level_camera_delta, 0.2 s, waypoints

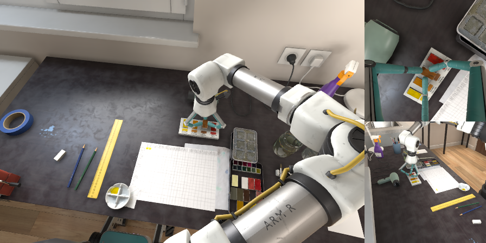R 99 669 394, 12 99 9, -12 11 -99, 20, tips 0 -14 166, 16 8 167, -15 8 167. Base. Camera 675, 1 85 52, 100 -1 0

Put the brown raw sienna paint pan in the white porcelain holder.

R500504500500500500485t500501499i495499498m505498498 B500500500
